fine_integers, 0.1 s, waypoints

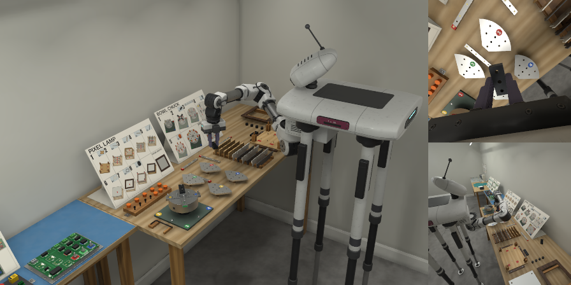R 576 178 1050, 1 0 -100, -57 -82 -1, 24. Base. Camera -585 1829 2063, 51 -73 -45, -82 -57 -2
57572,17829,104964,-29972,9303,-111,2365,0,0,0

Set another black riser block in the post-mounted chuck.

55261,24733,104964,-30034,8971,-67,66,-4,-13,-1
